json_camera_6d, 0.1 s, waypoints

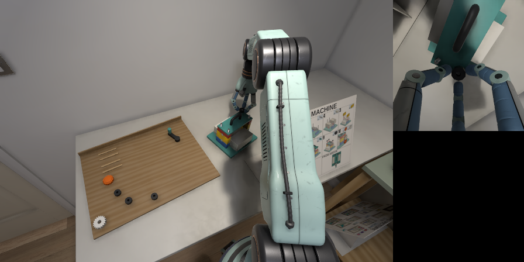R 209 -106 872, -2 77 64, -58 -53 62, 28, tips 0 -22 147, 19 11 147, -20 11 147. Base. Head -39 48. Camera 722, 0 -67 -74
{"arm": {"position": [0.209, -0.106, 0.872], "rotation": [-0.814, 0.361, -0.455, -0.581, -0.526, 0.621], "gripper": 0.028, "thumb": [0.000, -0.022, 0.147], "index": [0.019, 0.011, 0.147], "middle": [-0.020, 0.011, 0.147]}, "base": [0.000, 0.000, 0.000], "head": [-0.680, 0.838]}

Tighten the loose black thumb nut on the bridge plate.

{"arm": {"position": [0.209, -0.105, 0.873], "rotation": [-0.250, 0.616, -0.747, -0.968, -0.171, 0.183], "gripper": 0.028, "thumb": [0.000, -0.022, 0.147], "index": [0.018, 0.011, 0.147], "middle": [-0.020, 0.011, 0.146]}, "base": [0.000, 0.000, 0.001], "head": [-0.678, 0.838]}
